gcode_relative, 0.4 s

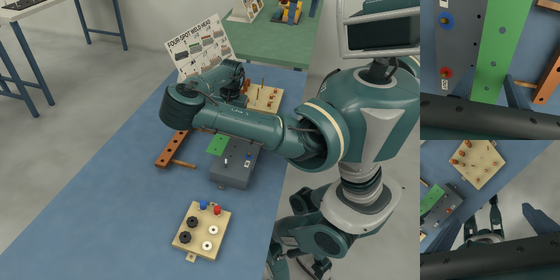R 384 -161 391, 0 0 -100, 0 -100 0, 110. L 355 196 113, 0 0 -100, 87 49 0, 51. Base. Camera -198 724 736, 57 -46 -68, -63 -78 -1

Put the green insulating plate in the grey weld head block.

T2 G91 G1 X-13.9 Y-3.2 Z-1.6 A-0.1 B-0.2 C0.3 S41.8
